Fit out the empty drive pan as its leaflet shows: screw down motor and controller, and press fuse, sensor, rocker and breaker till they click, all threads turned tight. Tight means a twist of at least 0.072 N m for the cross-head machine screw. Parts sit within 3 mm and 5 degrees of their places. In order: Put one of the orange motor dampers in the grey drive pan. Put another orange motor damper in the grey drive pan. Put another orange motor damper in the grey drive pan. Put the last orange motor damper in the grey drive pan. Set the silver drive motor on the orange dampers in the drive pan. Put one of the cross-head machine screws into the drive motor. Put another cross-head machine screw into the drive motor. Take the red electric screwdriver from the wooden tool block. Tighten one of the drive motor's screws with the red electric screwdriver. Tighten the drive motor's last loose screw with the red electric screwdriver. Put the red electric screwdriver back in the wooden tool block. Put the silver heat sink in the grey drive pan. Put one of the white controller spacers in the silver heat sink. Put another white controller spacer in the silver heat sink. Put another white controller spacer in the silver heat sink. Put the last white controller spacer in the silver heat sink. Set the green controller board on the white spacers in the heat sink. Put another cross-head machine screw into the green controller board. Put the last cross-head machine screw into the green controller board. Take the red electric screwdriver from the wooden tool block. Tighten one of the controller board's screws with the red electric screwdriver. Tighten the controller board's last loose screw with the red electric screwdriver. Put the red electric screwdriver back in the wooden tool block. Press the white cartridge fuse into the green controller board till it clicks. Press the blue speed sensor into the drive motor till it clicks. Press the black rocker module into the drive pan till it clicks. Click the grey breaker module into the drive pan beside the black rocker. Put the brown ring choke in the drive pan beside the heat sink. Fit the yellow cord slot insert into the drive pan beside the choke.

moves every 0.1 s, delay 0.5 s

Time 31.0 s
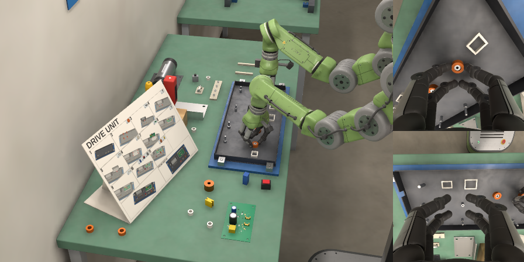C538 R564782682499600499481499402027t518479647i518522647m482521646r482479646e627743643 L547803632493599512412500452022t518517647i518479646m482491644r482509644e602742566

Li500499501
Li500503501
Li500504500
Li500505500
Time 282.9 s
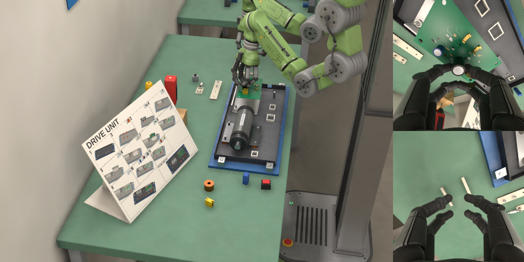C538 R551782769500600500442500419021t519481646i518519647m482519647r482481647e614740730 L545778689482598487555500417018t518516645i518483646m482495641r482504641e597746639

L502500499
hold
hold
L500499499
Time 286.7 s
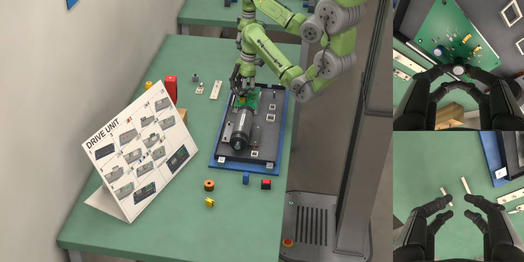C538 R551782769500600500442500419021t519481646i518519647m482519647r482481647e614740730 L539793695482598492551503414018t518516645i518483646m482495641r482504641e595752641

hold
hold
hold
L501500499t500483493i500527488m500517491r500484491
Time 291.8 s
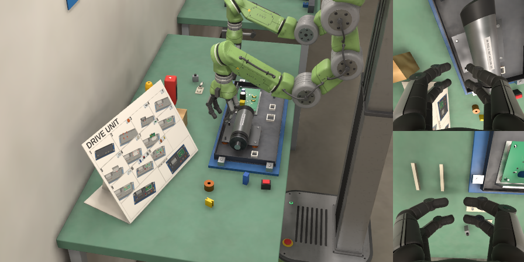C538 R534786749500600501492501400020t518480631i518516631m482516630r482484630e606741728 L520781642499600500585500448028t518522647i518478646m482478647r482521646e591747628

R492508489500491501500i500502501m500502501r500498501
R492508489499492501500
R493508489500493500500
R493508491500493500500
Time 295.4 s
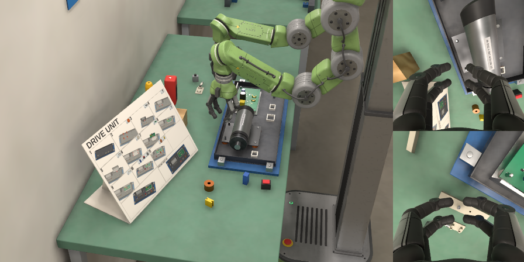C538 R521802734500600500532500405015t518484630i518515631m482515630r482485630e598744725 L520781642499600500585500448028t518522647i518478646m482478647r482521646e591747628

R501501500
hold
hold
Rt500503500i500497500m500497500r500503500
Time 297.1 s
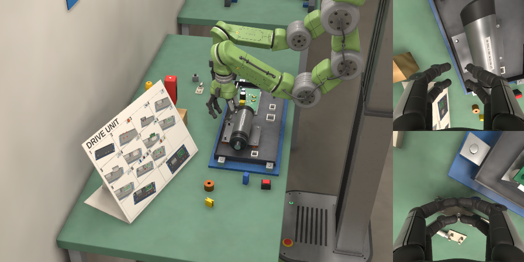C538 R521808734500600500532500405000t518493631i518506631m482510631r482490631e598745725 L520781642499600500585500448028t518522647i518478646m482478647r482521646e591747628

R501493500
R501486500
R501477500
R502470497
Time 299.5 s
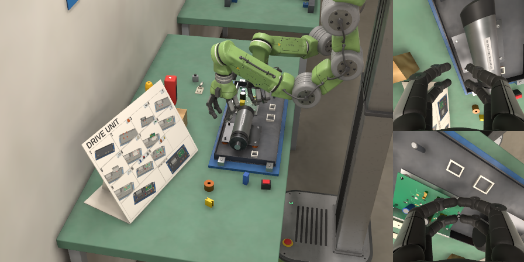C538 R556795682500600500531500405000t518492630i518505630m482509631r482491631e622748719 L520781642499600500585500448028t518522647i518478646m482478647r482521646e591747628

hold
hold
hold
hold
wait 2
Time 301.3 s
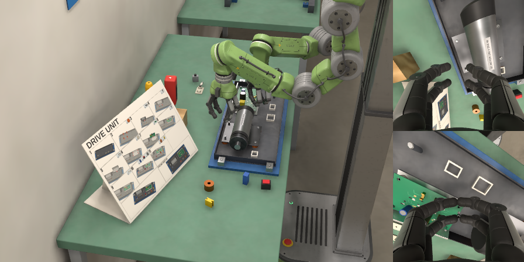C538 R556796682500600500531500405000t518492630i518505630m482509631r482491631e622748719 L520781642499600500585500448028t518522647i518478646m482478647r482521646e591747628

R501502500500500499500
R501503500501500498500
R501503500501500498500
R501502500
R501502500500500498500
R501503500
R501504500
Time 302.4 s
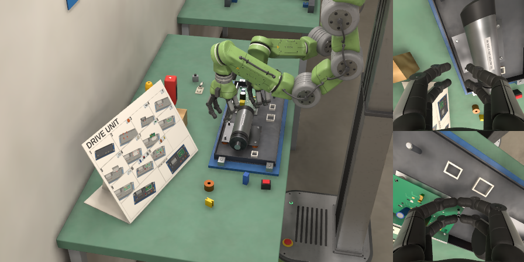C538 R557798682504600501531500405000t518492630i518505630m482509632r482491632e620748718 L520781642499600500585500448028t518522647i518478646m482478647r482521646e591747628

R502498501
hold
hold
hold
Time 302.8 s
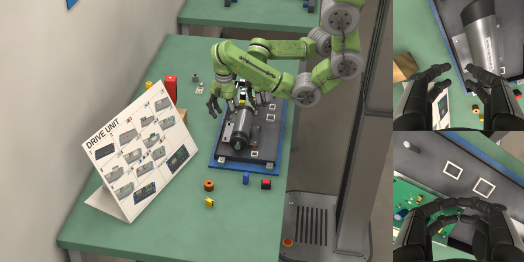C538 R556799682504600502531500405000t518492630i518505630m482510631r482490631e620749718 L520781642499600500585500448028t518522647i518478646m482478647r482521646e591747628

hold
hold
hold
R501495500
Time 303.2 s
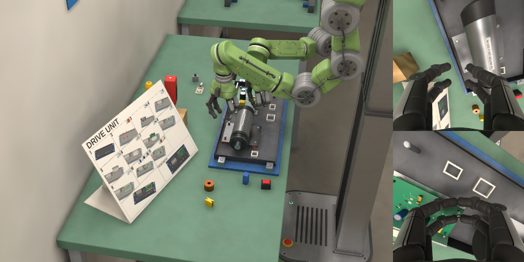C538 R557799682504600501531500405000t518492630i518505630m482510631r482490631e620749718 L520781642499600500585500448028t518522647i518478646m482478647r482521646e591747628

R501491500
R501491500
R501493500
hold
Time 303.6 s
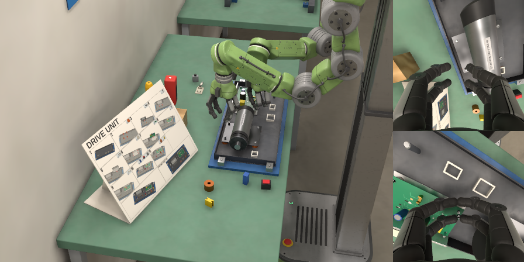C538 R557799682504600501531500405000t518492630i518505630m482510631r482490631e621749718 L520781642499600500585500448028t518522647i518478646m482478647r482521646e591747628

hold
hold
hold
hold
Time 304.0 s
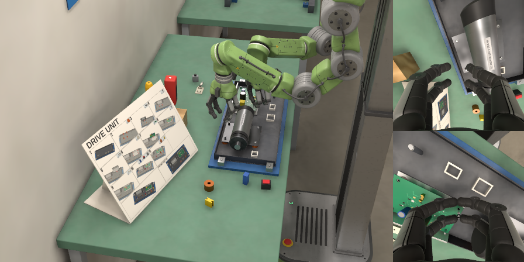C538 R557796682504600501531500405000t518492630i518505630m482510631r482490631e620748718 L520781642499600500585500448028t518522647i518478646m482478647r482521646e591747628

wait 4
R501501500
R501503501500500499500
R501504501
R502505500
R502505500501500500500
R501505501
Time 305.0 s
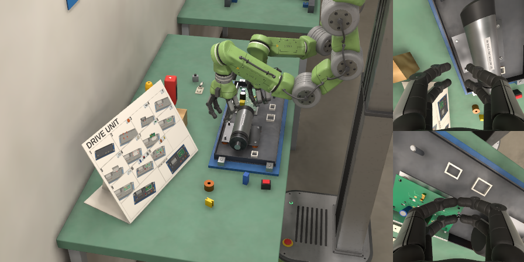C538 R557796682504600502531500405000t518492630i518505630m482510631r482490631e620748718 L520781642499600500585500448028t518522647i518478646m482478647r482521646e591747628

R501505501
R501505500
R501505500
R501505500
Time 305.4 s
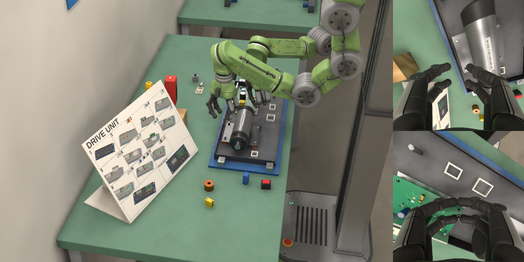C538 R557798682505600502531500405000t518492630i518505630m482510631r482490631e620748718 L520781642499600500585500448028t518522647i518478646m482478647r482521646e591747628

R501503500
R501501500
hold
hold
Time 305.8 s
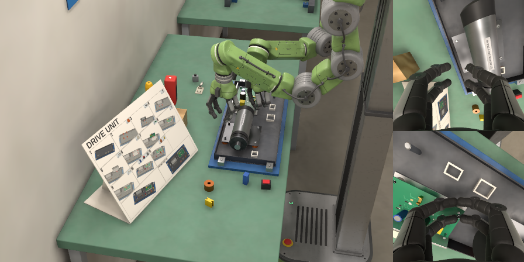C538 R557800682505600502531501405000t518492630i518505630m482510631r482490631e620749718 L520781642499600500585500448028t518522647i518478646m482478647r482521646e591747628

hold
hold
hold
hold
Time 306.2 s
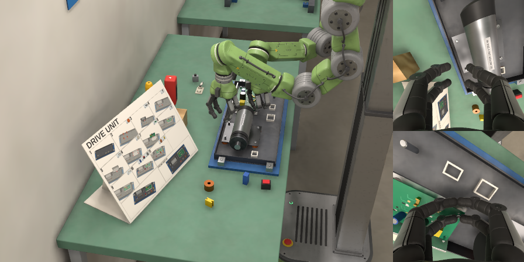C538 R557801682505600502531501405000t518492630i518505630m482509631r482490632e620749718 L520781642499600500585500448028t518522647i518478646m482478647r482521646e591747628

hold
R501492500
R501486500
R501485500
R501489500
R501494500
hold
R501499500
hold
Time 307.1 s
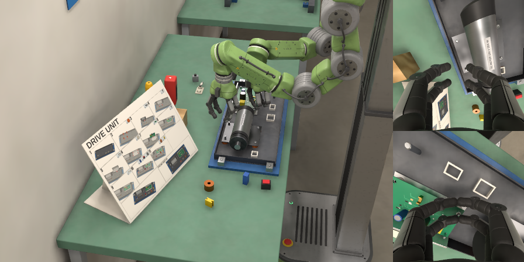C538 R557798682505600502531500405000t518492630i518505630m482507630r482493630e620748718 L520781642499600500585500448028t518522647i518478646m482478647r482521646e591747628

hold
hold
hold
hold
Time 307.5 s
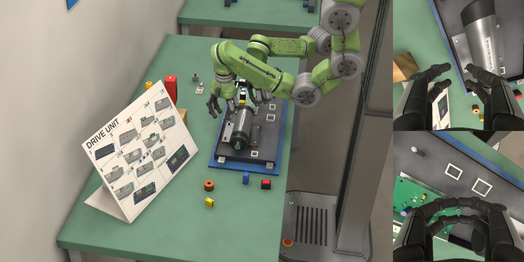C538 R557796682505600502531501405000t518492630i518505630m482507630r482493630e620747718 L520781642499600500585500448028t518522647i518478646m482478647r482521646e591747628

hold
R501494501i500499499m500499499r500501499
R500488502t500498500i500503500m500503500r500497500
R496482509500501500500t500494500i500508500m500507500r500493500
R491480519500502500500t500493501i500509501m500508501r500492501
R484486531500502501500
R479495540500503501500
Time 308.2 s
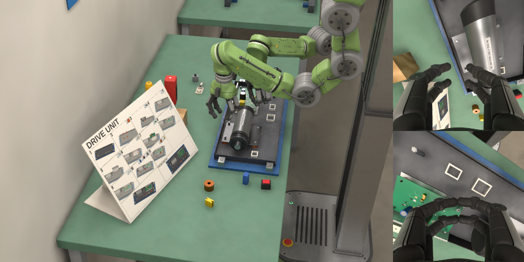C538 R557794682505600502531501405000t518492630i518505630m482507630r482493630e620747718 L520781642499600500585500448028t518522647i518478646m482478647r482521646e591747628

R477500543500504501500i500502500
R476503544500504502500
R477506544500503502500
R477506544501503502500
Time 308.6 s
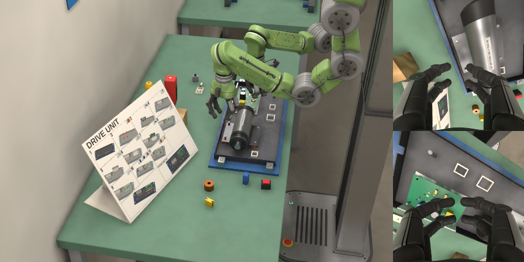C538 R551787692505600502529500404013t518485631i518514631m482514631r482486631e619744718 L520781642499600500585500448028t518522647i518478646m482478647r482521646e591747628

R477507543501504501500
R477509543501504502500
R477511543501503502500
R478512541500503502500
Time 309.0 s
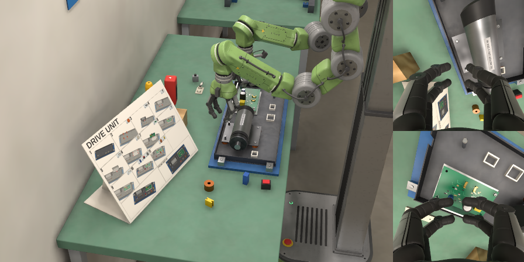C538 R541789711503600500523499403015t518484631i518515631m482515631r482485631e614744720 L520781642499600500585500448028t518522647i518478646m482478647r482521646e591747628

R481513536500503502500
R485514529501503502500
R490511519
R495508510
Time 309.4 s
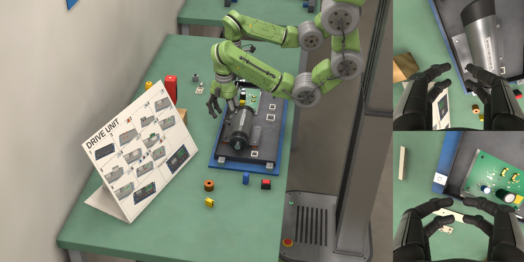C538 R532793728502600500519500402015t518484631i518515631m482515631r482485631e606744723 L520781642499600500585500448028t518522647i518478646m482478647r482521646e591747628

R498504504500501501500
hold
hold
hold
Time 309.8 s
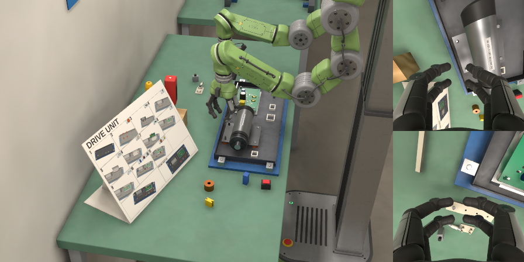C538 R524798741501600500515500401015t518484631i518515631m482515631r482485631e600745727 L520781643499600500585500448028t518522647i518478646m482478647r482521646e591747628

hold
R500506499
R500512499
R500515500
R500515500
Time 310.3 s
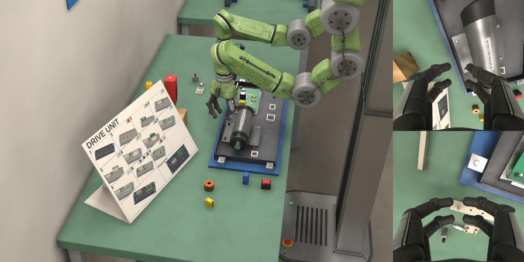C538 R524800742500600500514500401015t518484631i518515631m482515631r482485631e599745727 L520781642499600500585500448028t518522647i518478646m482478647r482521646e591747628

R501512500
R501508500
R501504500
hold
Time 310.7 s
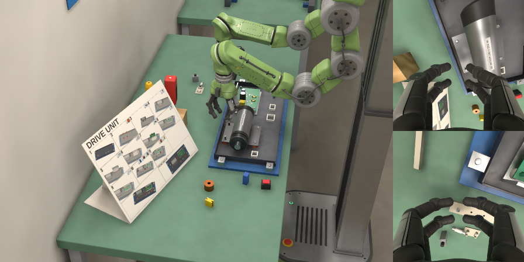C538 R523804741500600500514500401015t518484631i518515631m482515631r482485631e599746727 L520781642499600500585500448028t518522647i518478646m482478647r482521646e591747628

hold
Rt500504500i500497500m500497500r500503500
Rt500506500i500495500m500495500r500505500
R501499500500501500500i500495500m500495500r500505500
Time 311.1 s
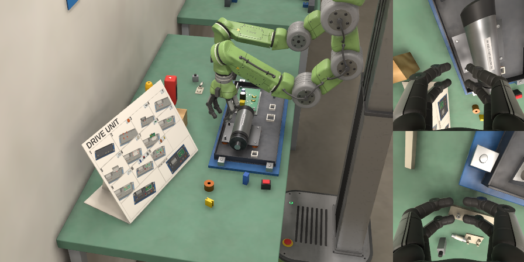C538 R523808742500600500514500401015t518484631i518515631m482515631r482485631e599747727 L520781642499600500585500448028t518522647i518478646m482478647r482521646e591747628

Rt500504500i500495500m500495500r500505500
Rt500504500i500495500m500495500r500505500
Ri500495500m500495500r500505500
Rt500504500i500495500m500500499r500501499
Rt500500498i500498498m500496497r500504497
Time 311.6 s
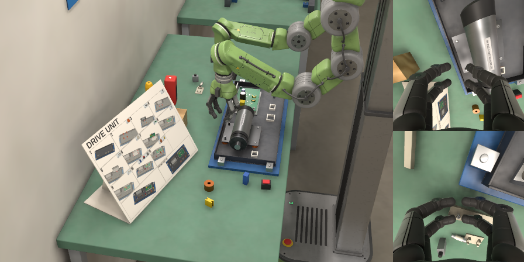C538 R523808742500600500514500401006t518490631i518511631m482511631r482489631e599747727 L520781642499600500585500448028t518522647i518478646m482478647r482521646e591747628

Rt500502497i500495496m500493495r500507495
Rt500500498i500498497m500495497r500505497
hold
hold
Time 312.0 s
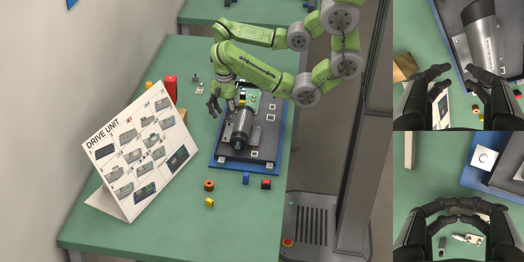C538 R523808742500600500513500401000t518494631i518507632m482510632r482491632e599747727 L520781642499600500585500448028t518522647i518478646m482478647r482521646e591747628

R501494499
R501488499
R501480500
R503474499
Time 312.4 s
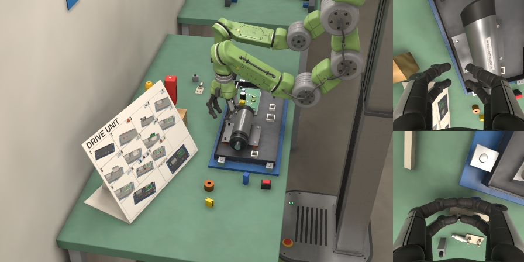C538 R523808742500600500513500401000t518493630i518506630m482510631r482491631e599747727 L520781642499600500585500448028t518522647i518478646m482478647r482521646e591747628

R513471493
R524473485
R534482478
R540491474500499499500
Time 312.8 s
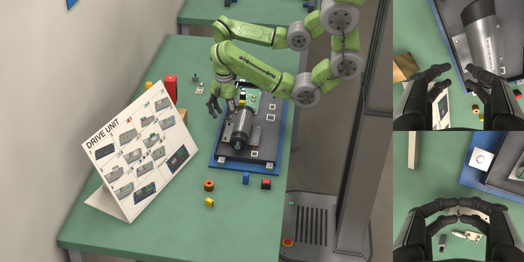C538 R523803741500600500513500401000t518493630i518506629m482510631r482491631e599746727 L520781643499600500585500448028t518522647i518478646m482478647r482521646e591747628

R542497473
R542499473
R542502473
R540504475
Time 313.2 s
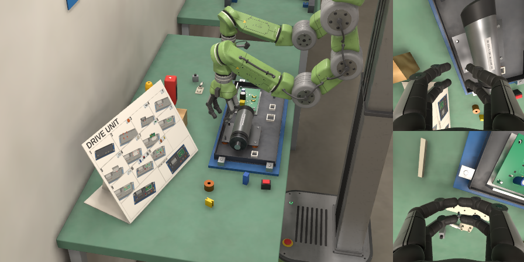C538 R532793736499600500513500401000t518493630i518506629m482510631r482491631e608745724 L520781643500600500585500448028t518522647i518478646m482478647r482521646e591747628

R536506478
R530508481500499499500
R521509487
R513507493
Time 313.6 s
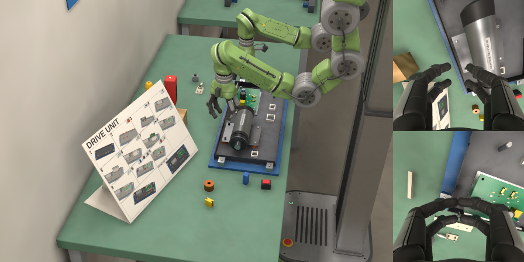C538 R550792724499600500514501401000t518493630i518506629m482510631r482491631e626746722 L520781642499600500585500448028t518522647i518478646m482478647r482521646e591747628

R506503496499500500500
hold
R501500500
hold
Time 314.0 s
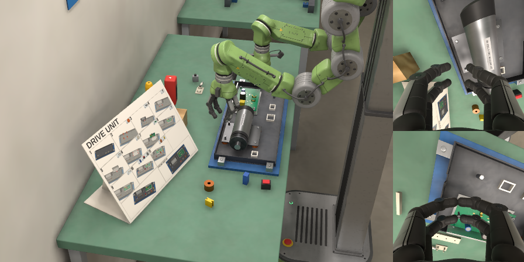C538 R563795716500600501515501401000t518493630i518506629m482510631r482491631e638747723 L520781642499600500585500448028t518522647i518478646m482478647r482521646e591747628

hold
hold
hold
hold
hold
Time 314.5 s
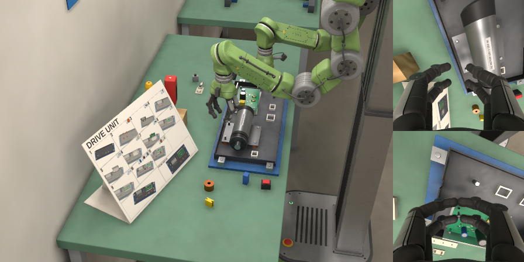C538 R564796716500600500515500401000t518493630i518506629m482510631r482491631e640747723 L520781642499600500585500448028t518522647i518478646m482478647r482521646e591747628

R501500500
R501501500500500499500
R501502500500500498500
R501503500
R501503500501500499500
R501503500501500498500
R501503500
R501504500
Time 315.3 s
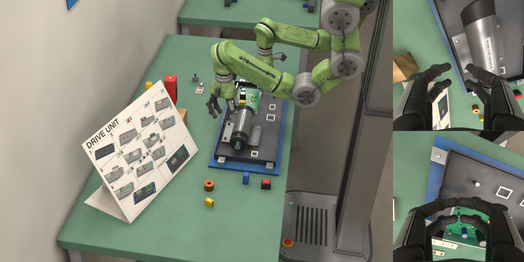C538 R564797716502600500515500401000t518493630i518506629m482510631r482491631e639747723 L520781642499600500585500448028t518522647i518478646m482478647r482521646e591747628

R501505500
R501505500
R501505499
R501504499
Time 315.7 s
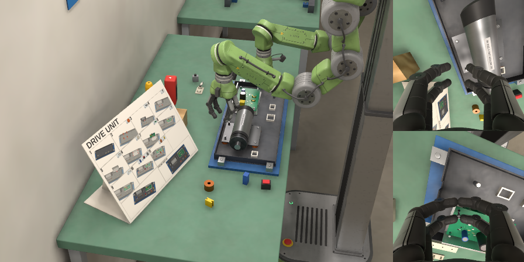C538 R564798716504600501515500401000t518493630i518506629m482510631r482491631e638748723 L520781642499600500585500448028t518522647i518478646m482478647r482521646e591747628

R501503500
hold
hold
hold
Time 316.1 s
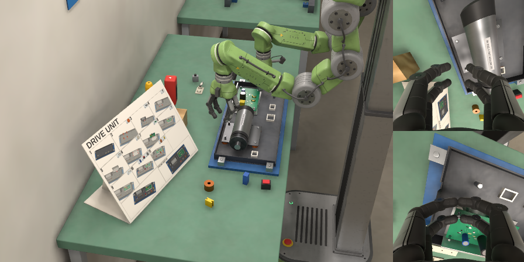C538 R564801716504600501515500401000t518493630i518506629m482510631r482491631e638748723 L520781642499600500585500448028t518522647i518478646m482478647r482521646e591747628

hold
hold
Rt501500500i500499500m500496498r500504498
Rt500497501i500503501m500500499r500500499
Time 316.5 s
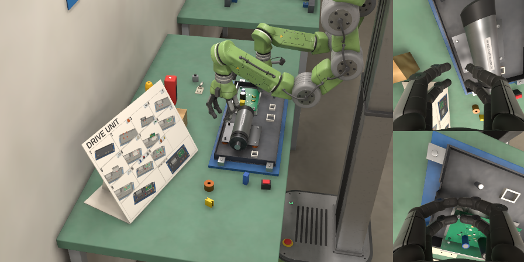C538 R564801716504600501515500401000t519493630i518506630m482510631r482490631e638749723 L520781642499600500585500448028t518522647i518478646m482478647r482521646e591747628

Rt500493501i500508501m500504499r500496499
Rt500493501i500509501m500506500r500494500
Rm500505500r500495500
Rt500498500i500503500
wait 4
